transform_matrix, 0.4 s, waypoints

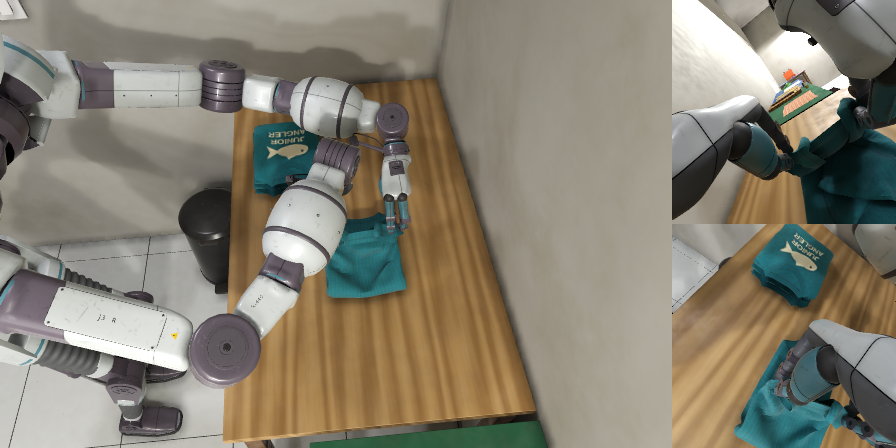R 700 58 116, -1 -45 -89, 1 89 -45, 0, tips 21 44 154, 29 63 155, 4 58 152. L 858 56 113, 0 -45 -89, -2 89 -45, 0, tips 22 -47 153, 30 -66 155, 4 -58 152. Base. Camera 684 -688 1181, 2 58 -81, 100 -9 -3
right matrix: -1.000 0.006 -0.013 0.700 0.012 0.892 -0.452 0.058 0.009 -0.452 -0.892 0.116; gripper: 0.000; thumb: 0.021 0.044 0.154; index: 0.029 0.063 0.155; middle: 0.004 0.058 0.152
left matrix: -1.000 -0.017 0.002 0.858 -0.016 0.894 -0.448 0.056 0.006 -0.448 -0.894 0.113; gripper: 0.000; thumb: 0.022 -0.047 0.153; index: 0.030 -0.066 0.155; middle: 0.004 -0.058 0.152
base: 0.000 0.000 0.000

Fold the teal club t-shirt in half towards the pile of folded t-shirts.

right matrix: -1.000 0.006 -0.015 0.700 0.012 0.873 -0.488 0.084 0.010 -0.488 -0.873 0.079; thumb: 0.026 0.086 0.135; index: 0.028 0.035 0.142; middle: 0.007 0.050 0.147
left matrix: -1.000 -0.019 -0.001 0.857 -0.016 0.873 -0.487 0.082 0.010 -0.487 -0.873 0.076; thumb: 0.027 -0.086 0.135; index: 0.029 -0.040 0.142; middle: 0.007 -0.049 0.147
